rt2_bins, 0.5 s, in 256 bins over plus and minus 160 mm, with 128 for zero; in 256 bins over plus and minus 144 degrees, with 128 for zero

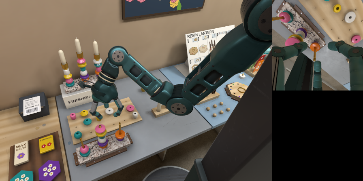R 178 382 188, 0 -1 -100, 63 -77 1, 51, tips 0 -34 153, 29 17 153, -29 17 153. Base. Camera -283 315 730, 73 -7 -68, -7 -100 3

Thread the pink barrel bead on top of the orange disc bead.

0 174 204 138 128 128 117 167 128 128 128 128 128 128 128 128 128 128 128 128
